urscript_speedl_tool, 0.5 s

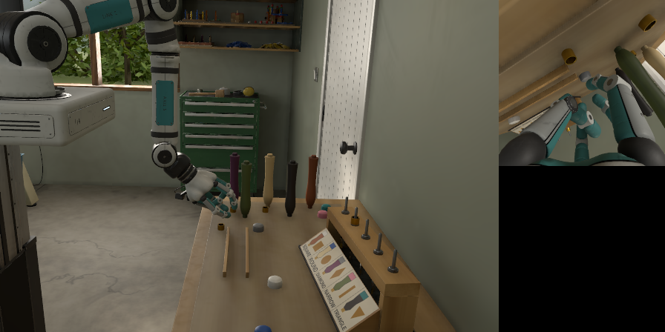R -52 483 1219, 71 69 13, 68 -72 13, 38, tips 0 28 100, 23 -7 146, 16 22 146, -16 22 146, -23 -8 147. Base. Camera 1418, 1 27 96, 100 -3 0

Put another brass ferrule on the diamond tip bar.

speedl(in_tool([0.026, -0.043, 0.001, 0.00, 0.01, -0.01]), a=5)
rq_move(194)
set_thumb([0.000, 0.000, 0.002])
set_index([0.000, 0.000, 0.000])
set_middle([0.000, 0.000, 0.000])
set_ring([0.000, 0.000, 0.000])
set_little([0.000, 0.000, 0.000])
set_base([0.000, 0.000, 0.000])
